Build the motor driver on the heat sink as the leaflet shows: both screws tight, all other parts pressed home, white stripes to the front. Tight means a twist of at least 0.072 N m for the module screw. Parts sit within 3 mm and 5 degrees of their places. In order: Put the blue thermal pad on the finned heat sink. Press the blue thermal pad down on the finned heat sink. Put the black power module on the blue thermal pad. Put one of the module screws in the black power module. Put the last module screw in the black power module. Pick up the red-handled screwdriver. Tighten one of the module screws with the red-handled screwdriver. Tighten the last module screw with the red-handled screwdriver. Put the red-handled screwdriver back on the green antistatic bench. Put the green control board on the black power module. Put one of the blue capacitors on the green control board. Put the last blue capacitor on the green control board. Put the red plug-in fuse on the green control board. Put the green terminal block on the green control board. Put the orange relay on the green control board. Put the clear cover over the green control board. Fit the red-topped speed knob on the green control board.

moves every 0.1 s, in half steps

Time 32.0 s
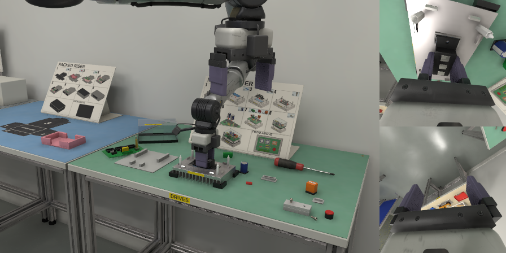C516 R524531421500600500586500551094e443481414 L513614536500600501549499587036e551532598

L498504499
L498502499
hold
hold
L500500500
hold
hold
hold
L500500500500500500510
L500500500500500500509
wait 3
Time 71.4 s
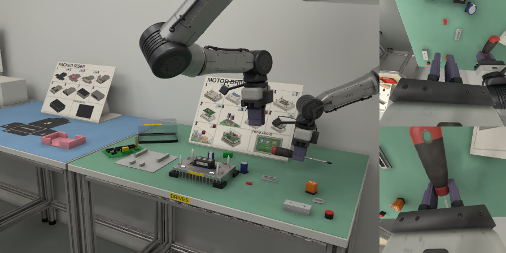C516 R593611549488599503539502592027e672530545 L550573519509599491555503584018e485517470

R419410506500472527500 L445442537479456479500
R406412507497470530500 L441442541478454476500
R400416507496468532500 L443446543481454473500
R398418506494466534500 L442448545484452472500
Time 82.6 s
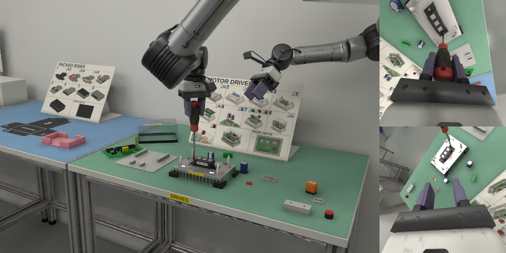C516 R553562560441569459464523590042e660515569 L504574542501600500402501480033e488521462

L503508497502614501500
L503508499502614501500
L501508498502614501500
L501508496502614501500
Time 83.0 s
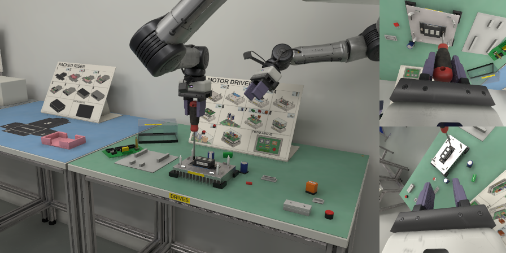C516 R553562560441569459464523590042e660515569 L505574542501600499421502561033e481514465

L501508496502614501500
L501508496502614501500
L499508497502614501500
L499508497502614501500e479468514
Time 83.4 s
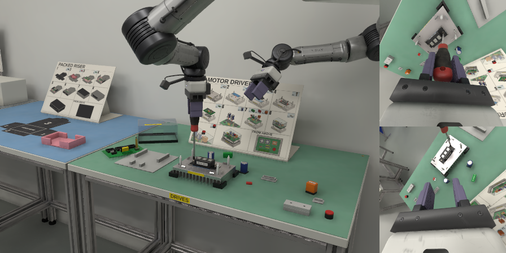C516 R553562560441569459464523590042e660515569 L505574541502600499494502600033e476508468

L499508497504614501500
L499508497504614501500
L499508497502612501500
L499508497502614501500
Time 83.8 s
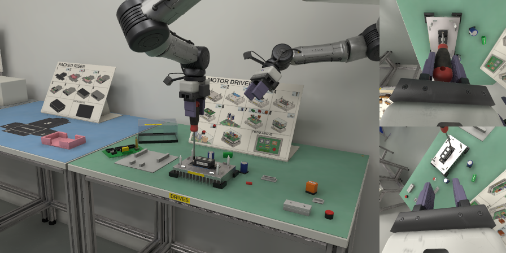C516 R553562560441569459464523590042e660515569 L504574541501600499571500570033e472501471

L499508497502614501500
L499508497502614501500
L499508497502606501500
L499508497502566501500
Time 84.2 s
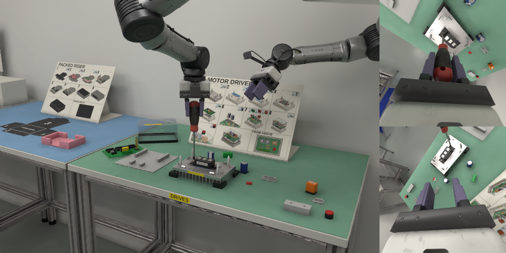C516 R553562560441569459464523590042e660515569 L504574541501600499600499494033e470496474

L501508498501524503500
hold
hold
hold
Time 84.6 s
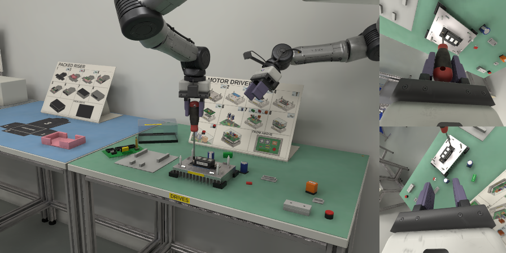C516 R553562560441569459464523590042e660515569 L504574541500600499599500483033e470495475

L498498499502492501500
L498492499502478501500
L500488500501442503500
L502492501499406502500
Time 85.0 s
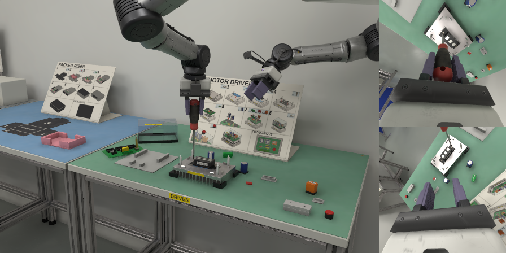C516 R553562560441569459464523590042e660515569 L504572541499600500599501515033e470496473

L503498499500390500500
L503500499500386500500
L502500501500386500500
L501500503500386500500
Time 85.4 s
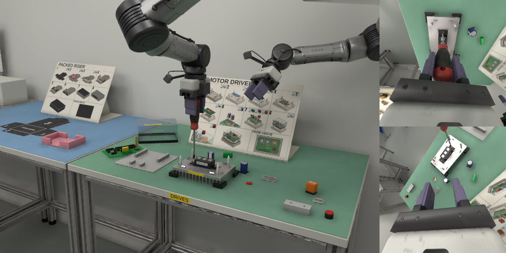C516 R553562560441569459464523590042e660515569 L505572541500600500553500585033e472502470

L501500503500386500500e512522489
L501500503500386500500
L499500502500386500500
L500502500500386500500
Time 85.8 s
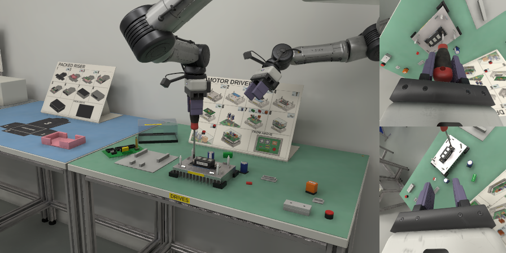C516 R553562560441569459464523590042e660515569 L505572541501600500469500595033e476507467

L500500500497386501500
L499500502500386500500
L499500504500386500500
L500500500500386500500
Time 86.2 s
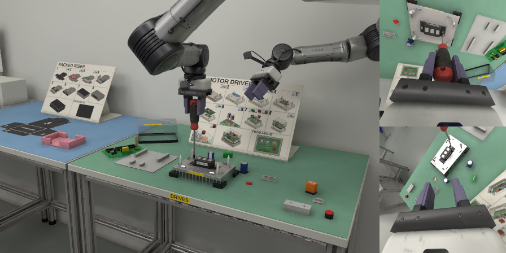C516 R553562560441569459464523590042e660515569 L504572542501600500407501538033e481514464

L499500502499386502500
L500500500500388500500
L498500499500388500500
L498500499499386502500
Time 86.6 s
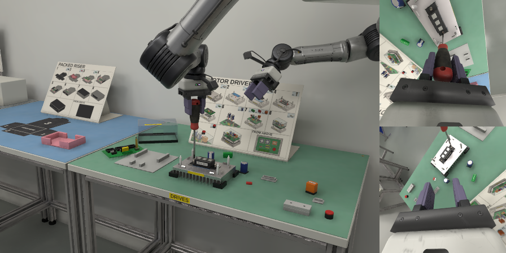C516 R553562560441569459464523590042e660515569 L504572542501600500411501454033e488521461

L498500499499386502500e536528492
L498500499500386500500
L498502499500388500500
L501506498500394500500
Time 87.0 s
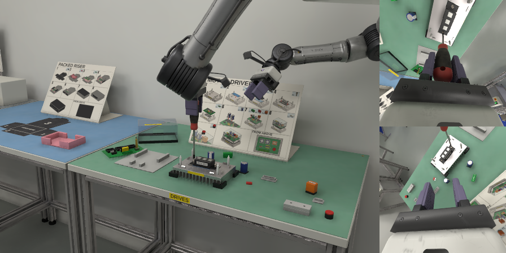C516 R553562560441569459464523590042e660515569 L504573541500600500476500403033e497528460

L501510498499434502500
L500512500499486502500
L499506502500546500500
L499504502503592499500
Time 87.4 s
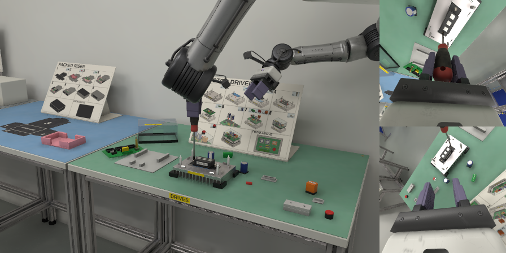C516 R553562560441569459464523590042e660515569 L504574541500600500471500404033e500530460

L501504503503614499500
L501504503502618501500
L504504501502618501500e451464508
L502504501502618501500
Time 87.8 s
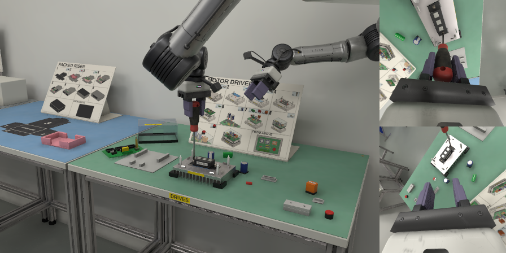C516 R553562560441569459464523590042e660515569 L504574542501600500408501460033e489522462

L502504501502618501500
L503504499502618501500
L503504499502618501500
L503504499502618501500
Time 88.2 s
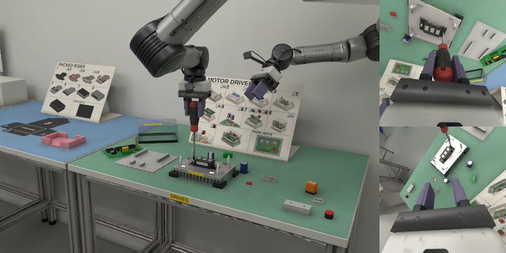C516 R553562560441569459464523590042e660515569 L504574542501600500411501545033e482515464

L503504499502618501500
L501504498502618501500
L501504498500618500500
L501504498500618500500
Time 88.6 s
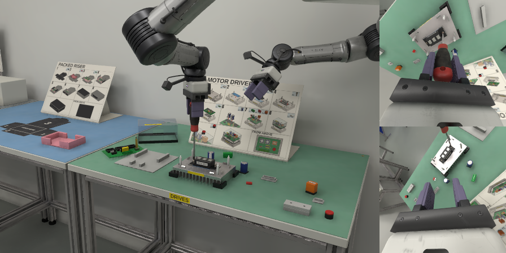C516 R553562560441569459464523590042e660515569 L505574541501600499478501598033e477509467

L501504498502618501500
L499504496502618501500
L499504497502618501500
L497504497502618501500
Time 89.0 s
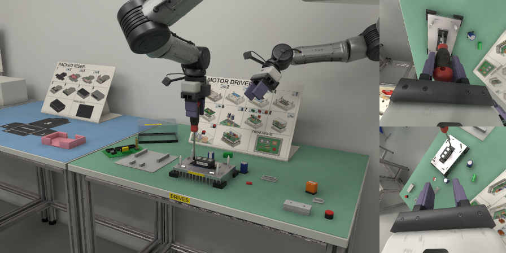C516 R553562560441569459464523590042e660515569 L505574541501600499561501579033e473503470

L496504499502618501500
L498504499502618501500
L498504499502618501500
L498504499502610501500
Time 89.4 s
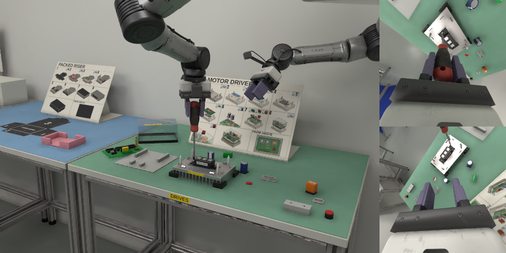C516 R553562560441569459464523590042e660515569 L504574541500600499600500504033e471497473

L498504499502568501500
hold
L498504499501506503500
hold
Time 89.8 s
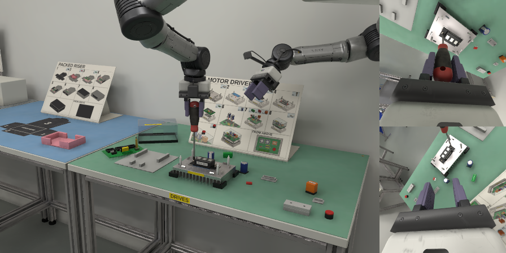C516 R553562560441569459464523590042e660515569 L504574541500600499599500484033e470495475

hold
hold
L498498499502492501500
L498490499502478501500e496494499
L500488500501442503500
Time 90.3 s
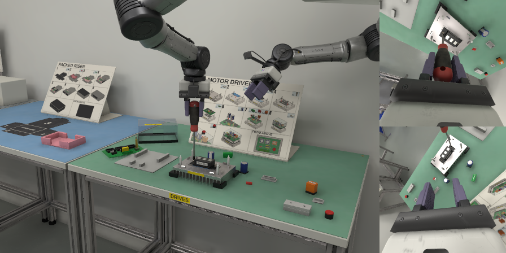C516 R553562560441569459464523590042e660515569 L504573541500600500600500492033e469495474

L500494500499406502500
L503500499498390499500
L502500501500388500500
L502500501500386500500
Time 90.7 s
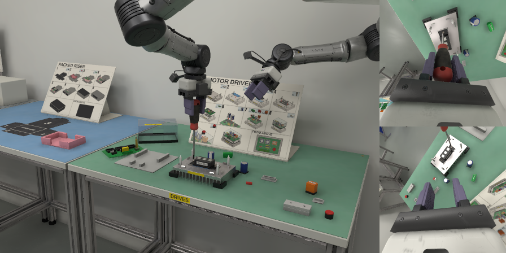C516 R553562560441569459464523590042e660515569 L504572541500600499577501564033e471499471

L502500501500386500500
L502500501500386500500
L501500503499386502500
L501500503499388502500
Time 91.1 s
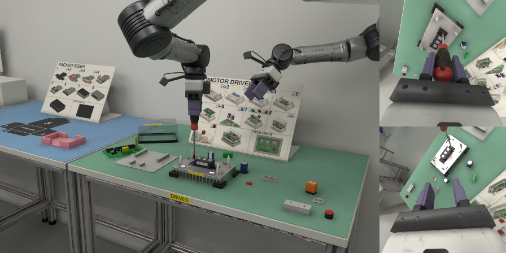C516 R553562560441569459464523590042e660515569 L505572541501600499501501600033e475506468

L499500502500386500500
L498500499500386500500
L499500502500386500500
L499500502500386500500
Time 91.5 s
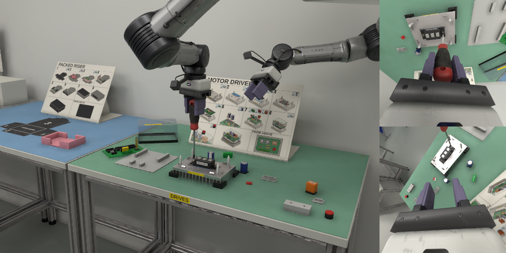C516 R553562560441569459464523590042e660515569 L505572541501600500424501565033e479512465

L499500502500386500500e520524489
L498500499499388502500
L497500501499388502500
L500500500500386500500
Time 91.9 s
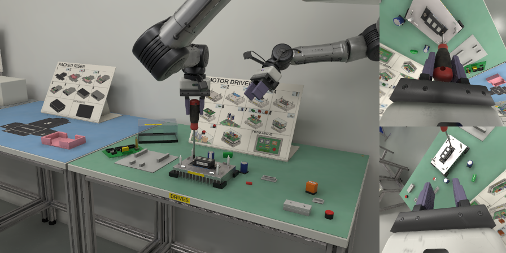C516 R553562560441569459464523590042e660515569 L504572542500600500401500485033e484518463

L500500500500386500500
L498500499500386500500
L498500499500386500500
L499502497499386502500
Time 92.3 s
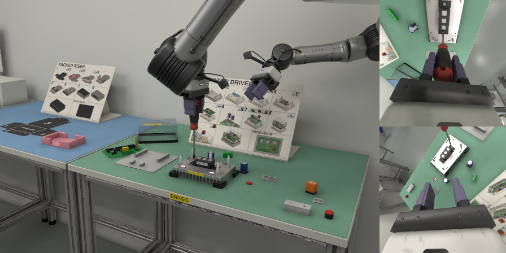C516 R553562560441569459464523590042e660515569 L504572542501600500448501415033e493526460

L501504498499396502500
L500508500500434500500
L500512500500484500500
L499508502500546500500
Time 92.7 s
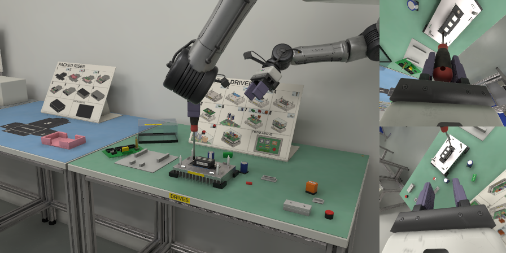C516 R553562560441569459464523590042e660515569 L504574541500600500494500400033e500530460

L501504503502594501500e455470505
L501504503502614501500
L502504501502618501500
L502504501502618501500
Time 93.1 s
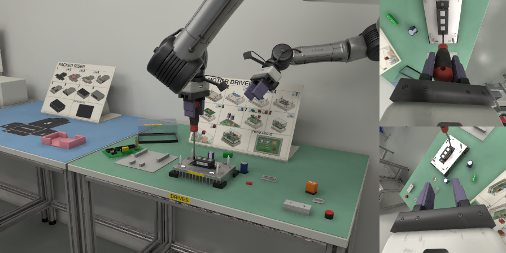C516 R553562560441569459464523590042e660515569 L504574542500600500426500433033e491523461

L502504501502618501500
L502504501502618501500
L502504501502618501500
L503504499500618500500
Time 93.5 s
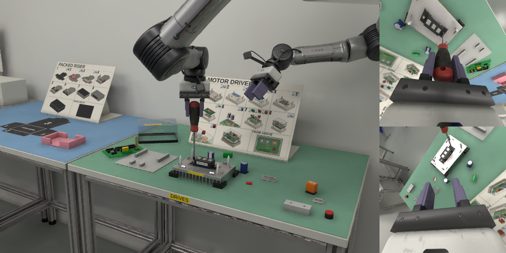C516 R553562560441569459464523590042e660515569 L504574542501600500401501514033e483516464

L503504499502618501500
L501504498502616501500
L501504498502618501500
L501504498500618500500
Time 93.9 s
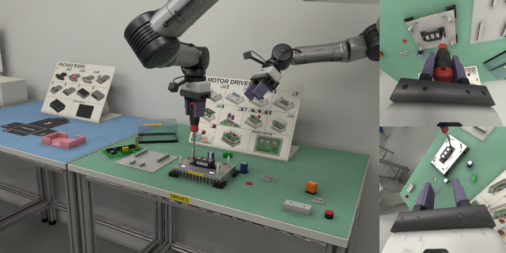C516 R553562560441569459464523590042e660515569 L505574541501600499448501585033e478510467

L501504498502618501500
L499504497502616501500
L499504497502616501500
L499504497502618501500
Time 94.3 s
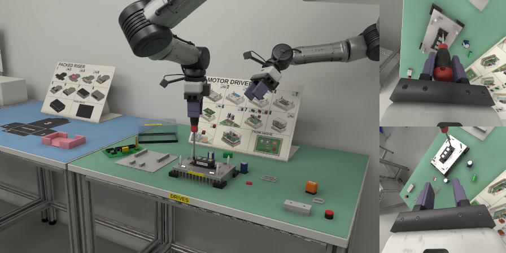C516 R553562560441569459464523590042e660515569 L505574541501600499532501595033e474504470

L499504497502618501500e483468516
L498504499502618501500
L498504499502618501500
L498504499502616501500
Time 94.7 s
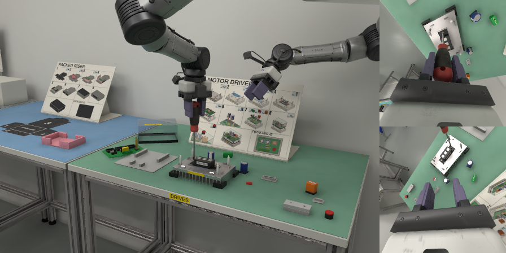C516 R553562560441569459464523590042e660515569 L504574541500600499594500535033e471498473

L498504499502608501500
L498504499502570501500
hold
hold
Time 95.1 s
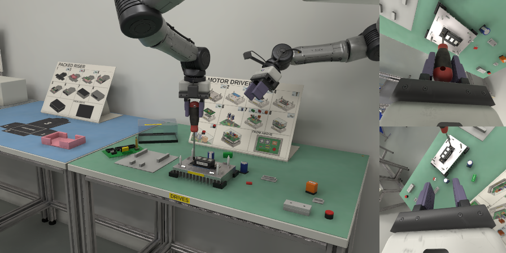C516 R553562560441569459464523590042e660515569 L504574541500600499599500484033e470494475

hold
L498498499502494501500
L498490499502478501500
L500488500500442500500
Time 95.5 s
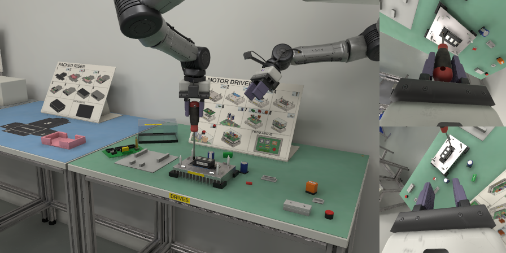C516 R553562560441569459464523590042e660515569 L504573541500600500600500491033e469494475

L502492501500406500500
L503500499499390502500
L500500500499386502500
L501500503500386500500
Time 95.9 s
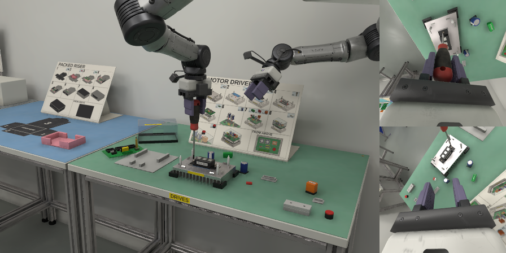C516 R553562560441569459464523590042e660515569 L504572541500600499577501564033e471499472

L501500503500386500500
L502500501500386500500
L502500501500388500500
L501500503500388500500e514522490
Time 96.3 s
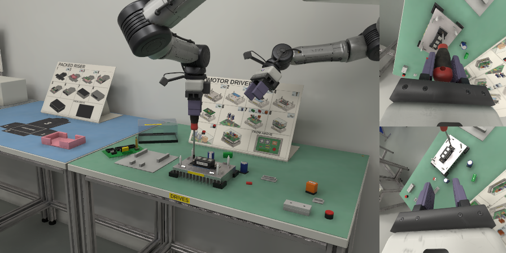C516 R553562560441569459464523590042e660515569 L505572541501600500501500600033e474505468

L499500502499386502500
L499500502500386500500
L500502500500386500500
L499500502500386500500
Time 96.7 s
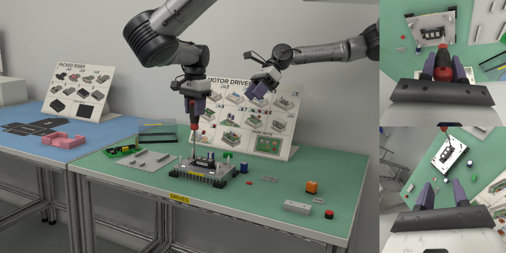C516 R553562560441569459464523590042e660515569 L505573541501600500425501566033e478511465

L499500502500386500500
L498500499500386500500
L498500499500386500500
L499500502500388500500
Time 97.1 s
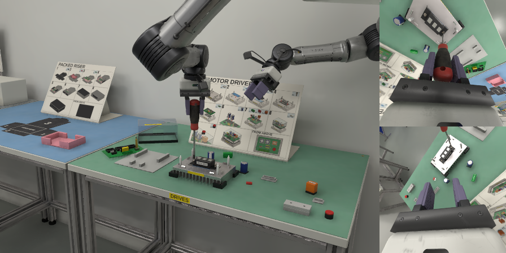C516 R553562560441569459464523590042e660515569 L504572542501600501401501485033e484518462

L498500499497388501500e530528492
L498500499497386501500
L498500499500386500500
L501502498502386501500
